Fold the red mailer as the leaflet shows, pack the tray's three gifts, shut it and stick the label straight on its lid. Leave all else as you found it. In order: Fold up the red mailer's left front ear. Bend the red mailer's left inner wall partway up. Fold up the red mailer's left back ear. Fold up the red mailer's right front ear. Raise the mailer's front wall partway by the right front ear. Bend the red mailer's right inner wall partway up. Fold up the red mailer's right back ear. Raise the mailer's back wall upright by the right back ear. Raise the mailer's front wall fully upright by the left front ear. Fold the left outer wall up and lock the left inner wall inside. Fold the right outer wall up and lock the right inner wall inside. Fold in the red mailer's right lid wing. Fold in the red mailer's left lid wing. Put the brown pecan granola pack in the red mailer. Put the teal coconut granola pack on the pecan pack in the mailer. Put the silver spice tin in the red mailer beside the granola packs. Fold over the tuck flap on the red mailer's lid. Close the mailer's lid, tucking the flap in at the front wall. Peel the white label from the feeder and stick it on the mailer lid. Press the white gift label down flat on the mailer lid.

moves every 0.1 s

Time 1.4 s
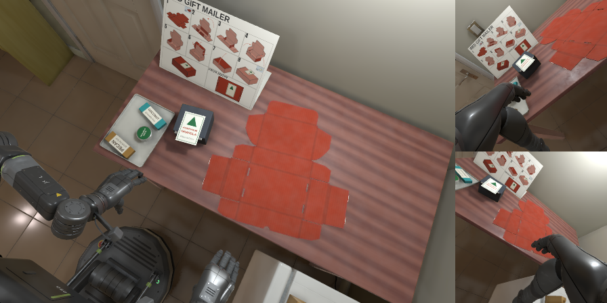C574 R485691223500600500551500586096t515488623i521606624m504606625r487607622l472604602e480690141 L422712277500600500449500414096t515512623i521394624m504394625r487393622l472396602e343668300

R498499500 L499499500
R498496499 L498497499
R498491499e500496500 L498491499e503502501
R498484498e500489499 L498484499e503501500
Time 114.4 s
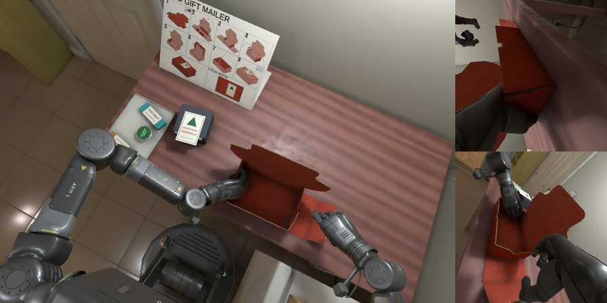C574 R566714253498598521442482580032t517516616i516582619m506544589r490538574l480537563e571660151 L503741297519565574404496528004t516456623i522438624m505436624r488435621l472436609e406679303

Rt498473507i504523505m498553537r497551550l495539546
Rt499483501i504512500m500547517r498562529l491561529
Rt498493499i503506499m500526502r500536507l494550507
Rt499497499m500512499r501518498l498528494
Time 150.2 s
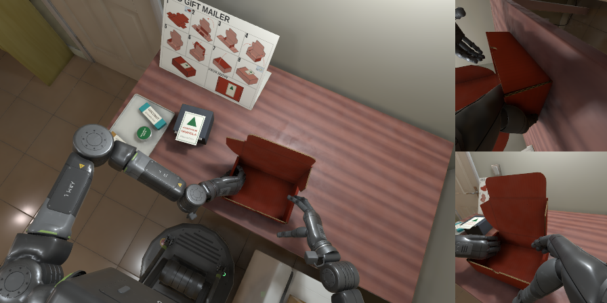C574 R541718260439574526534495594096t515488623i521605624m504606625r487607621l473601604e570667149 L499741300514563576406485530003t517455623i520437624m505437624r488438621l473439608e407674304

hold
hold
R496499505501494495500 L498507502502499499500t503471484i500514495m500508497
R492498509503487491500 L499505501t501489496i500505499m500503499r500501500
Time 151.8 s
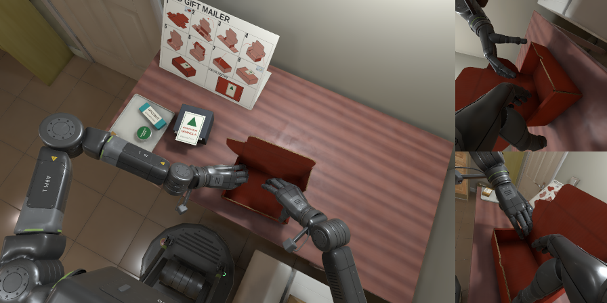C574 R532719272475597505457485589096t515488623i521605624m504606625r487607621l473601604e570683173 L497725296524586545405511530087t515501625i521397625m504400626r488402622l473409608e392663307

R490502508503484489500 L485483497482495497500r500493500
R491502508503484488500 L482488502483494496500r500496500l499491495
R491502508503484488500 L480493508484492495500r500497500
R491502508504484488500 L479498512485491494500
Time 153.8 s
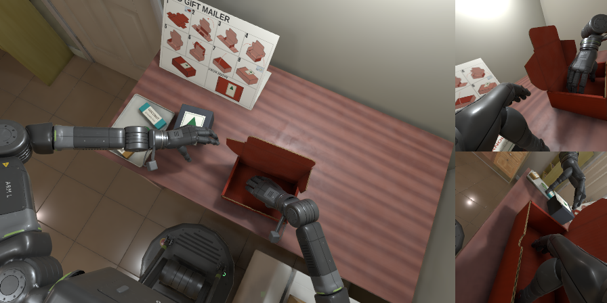C574 R526743279503599510421497561096t515486622i521605624m504605625r487607621l473601604e564694188 L475722315550585485419540458096t515512623i521394624m504394625r487393622l473399604e361660301

Rt501504502m500503502
Rt501504502 L502500500
hold
Rm499503501
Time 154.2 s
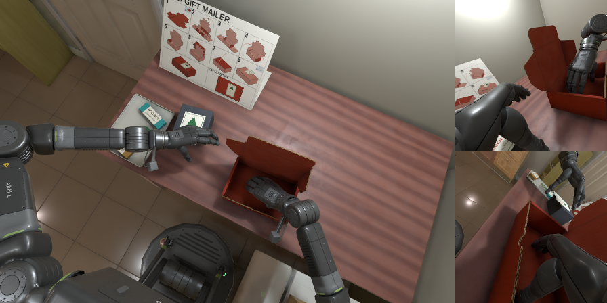C574 R526743279503599510421496561096t515487623i521605624m504606626r487607621l473602604e565694188 L475722315550585485419540458096t515512623i521394624m504394625r487393622l473399604e361661301

Rt501504501
Rt501505501
Rm499503500
L502500502498499500500
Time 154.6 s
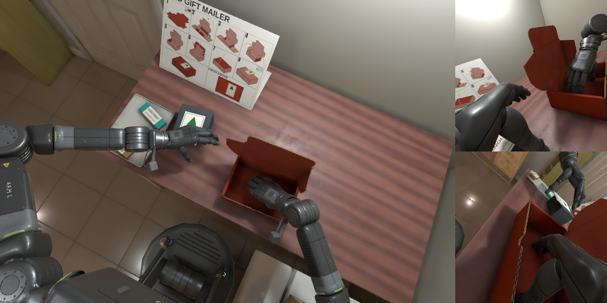C574 R526743279503599510421497561096t515486622i521605624m504606626r487607621l473602604e565694188 L475722315550585485419540458096t515512623i521394624m504394625r487393622l473399604e361661301

Rm499503500 L510500506493496497500
Rt502506502m499503500 L520501509489493495500
L526502505486491494500
L526502498485490493500
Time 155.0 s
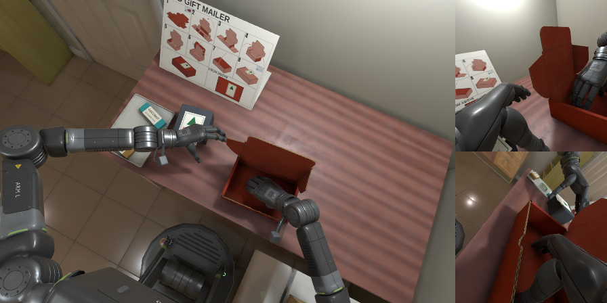C574 R526743279503599510421497561096t515487622i521605624m504606625r487607621l473602604e565694188 L482722316556580478425538446096t515512623i521394624m504394625r487393622l473399604e365669301

Rt502507502 L522502490486490493500
L517501484488491494500
L506499479491492497500
L498497475493493501500
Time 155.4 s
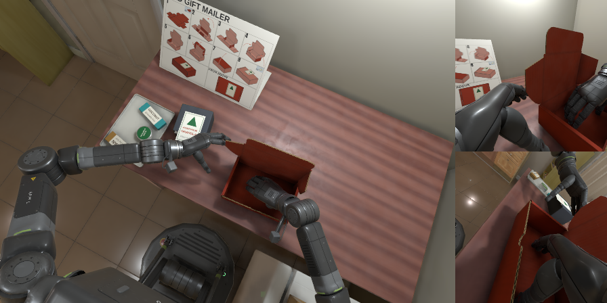C574 R526743279504599509421497561096t515487622i521605624m504607625r487607621l473602603e565694188 L489722308565571472436531430096t515512623i521394624m504394625r487393622l473399604e365691294

L498496471493492503500
Rt502508502 L503495471492490503500
L510494472491489503500i502501501e514524490
L517493475490490504500e525520496
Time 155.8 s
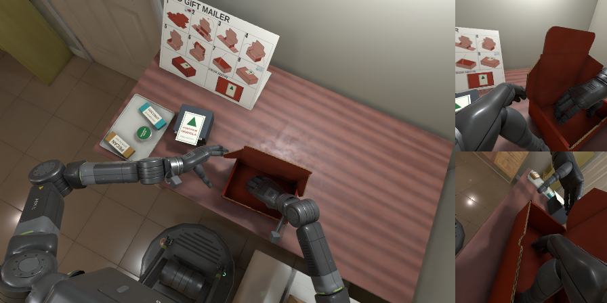C574 R526743279504599510421497561096t515487622i521605624m504606625r487607621l473602603e565694188 L489721298565571474445520419096t515512623i518392623m504394625r487393622l473399604e366703287

Rl499502499 L524493479490491504500e534518499
Rt502509502 L529494484490491504500i504503501e541515501
Rt502507502 L531495491491492504500i504501500
Rt502506501 L531495497492493504500
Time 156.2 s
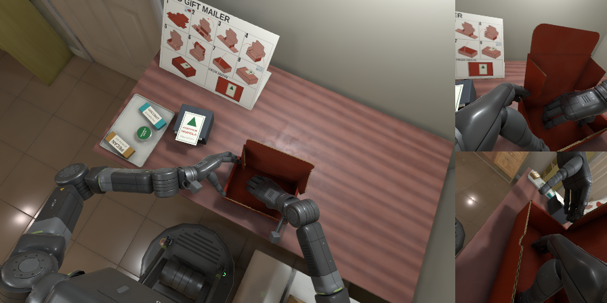C574 R527743279504599509421497561096t515487622i521605624m504607625r487607621l472604602e565694188 L500718292566571474459504409096t515512623i520395624m504394625r487393622l473399604e381710287

Rt502505501 L528496502493494503500i503500500
Rm499502501 L525497505493494503500
Rt502504501 L520497507494495503500i502500500
L515497508495496502500i501501500
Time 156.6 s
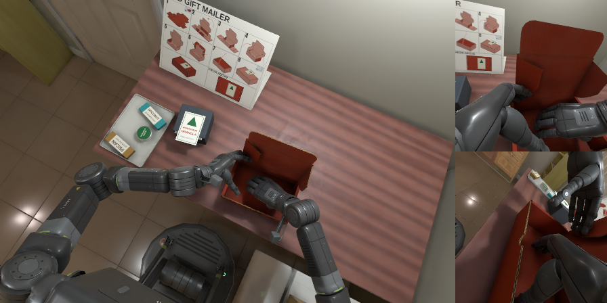C574 R527743279504599509421497561096t515488622i521605624m504608625r487607621l472604602e565694188 L508717293565571473467494406096t515512623i523397625m504394626r487393622l473399604e394710287

Rm499501501 L510498508497497501500
L506499505498499501500i500503501
L497500496501502501500i499499500m501498499
Rt503505501 L488502486504505500500i498496499m501497499
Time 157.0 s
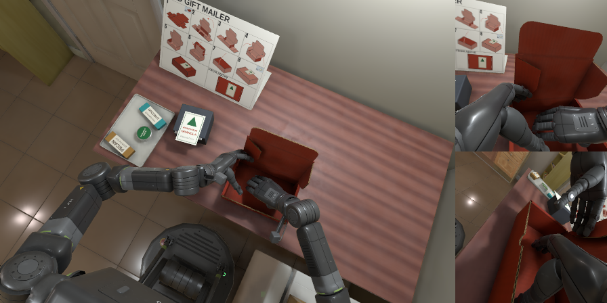C574 R527743279504599510421497561096t515487622i521605624m504607625r487607621l472604602e565694188 L510716293565571473470491405096t515512623i523400625m504395626r487393622l473399604e398710287

L478503476507508500500m501497499e475503498
Rm499501501 L473503471508509500500i499494498m500499500e471502497
L475502473508508500500m500500501e473502496
Rt502504501m499500501 L481502479506507500500i500498500e479502496
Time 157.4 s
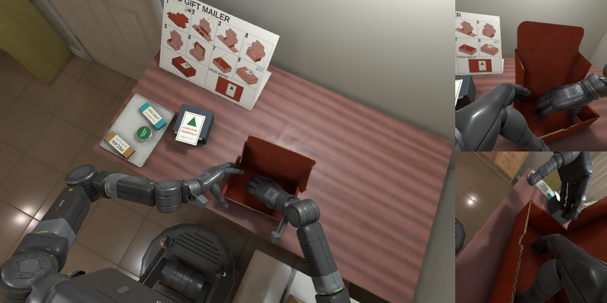C574 R527743279504599509421497561096t515488622i521605624m504608626r487607621l472604602e565694188 L499717281562574475459503409096t515512623i521393623m504393625r487393622l473399604e387711286

Rm499500500 L489501489503505500500i500500501m500501500e488501498
Rm499499500 L496501497501502500500e495500500
hold
L501500502
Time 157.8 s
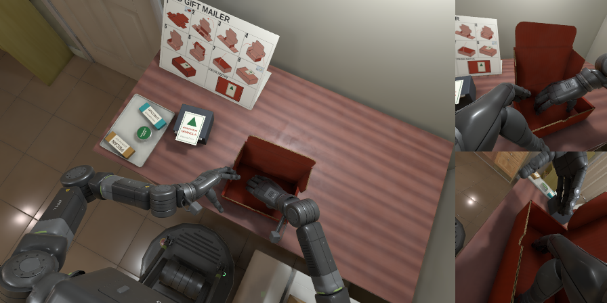C574 R527743279504599509421497561096t515487622i521605624m504607625r487607621l472604602e565694188 L497717279562574475457505410096t515512623i521395625m504394625r487393622l473399604e384711285

hold
hold
Rt503505501
L500500503
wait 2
Rm500499502
Rm500498502
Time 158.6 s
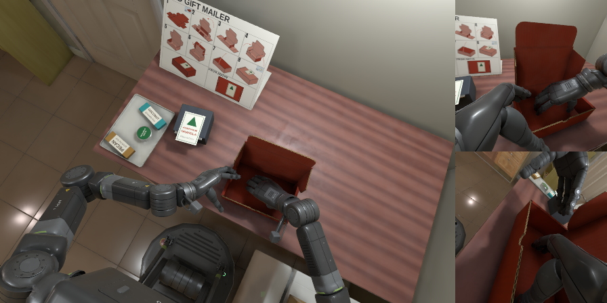C574 R527743279504599509421498561096t515487622i521605624m504607625r487607621l472604602e565694188 L497717279562574474457505410096t515512623i521396625m504394625r487393622l473399604e384711285

hold
hold
Rm499498501
Rt502505501
hold
hold
hold
hold
Rm499497501
hold
hold
hold
Rm499497502
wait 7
Rm499496501
hold
hold
hold
hold
hold
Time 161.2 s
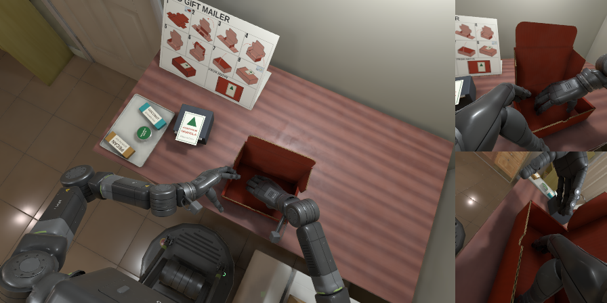C574 R527743279504599509421497561096t515487622i521605624m504607625r487607621l472604602e565694188 L497717279562574474457505410096t515512623i521396625m504394625r487393622l473399604e384711285

Li501499500r500511501l499499500
Li502499500m501500500r500542494l501521506
Li503499500m502500500r502563467l505552495
Rm500496502 Lr503549448l507559467
